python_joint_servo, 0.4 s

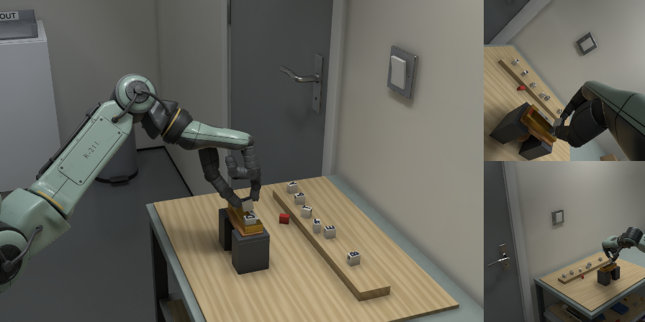R joints -30 1 120 -45 -84 23, 558 98 146, 21 -37 -90, 95 -13 28, 5, tips 20 39 148, 21 73 150, 8 54 76, -14 52 68. Torso joints 694. Base. Camera 151 -805 676, 37 83 -42, 91 -40 1
arm.servo_j([-0.531, 0.017, 2.095, -0.778, -1.469, 0.403])
arm.gripper.move(0.005)
arm.move_thumb(0.020, 0.039, 0.148)
arm.move_index(0.021, 0.073, 0.150)
arm.move_middle(0.008, 0.054, 0.076)
arm.move_ring(-0.014, 0.052, 0.068)
torso.move(0.694)
base.move(0.000, 0.000, 0.000)

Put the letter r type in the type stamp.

arm.servo_j([-0.537, 0.001, 2.072, -0.800, -1.439, 0.442])
arm.gripper.move(0.000)
arm.move_thumb(0.021, 0.048, 0.146)
arm.move_index(0.022, 0.064, 0.148)
arm.move_ring(-0.013, 0.051, 0.068)
